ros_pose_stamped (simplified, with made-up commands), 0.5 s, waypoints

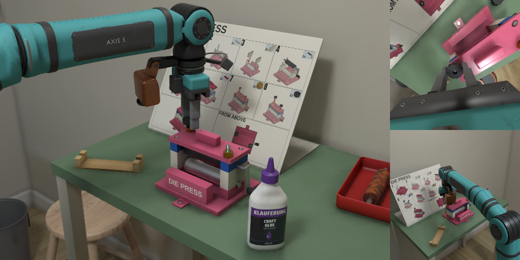R 651 -311 141, 0 0 -100, -64 -76 0, 35. Camera -274 -767 578, 82 40 -41, 43 -90 -1
pose: {position: {x: 0.6508, y: -0.3107, z: 0.1409}, orientation: {x: 0.939, y: -0.343, z: -0.002, w: 0.001}}
gripper: {position: 0.0347}

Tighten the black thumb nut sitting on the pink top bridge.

pose: {position: {x: 0.6505, y: -0.3112, z: 0.1412}, orientation: {x: 0.863, y: -0.506, z: -0.003, w: 0.000}}
gripper: {position: 0.0238}
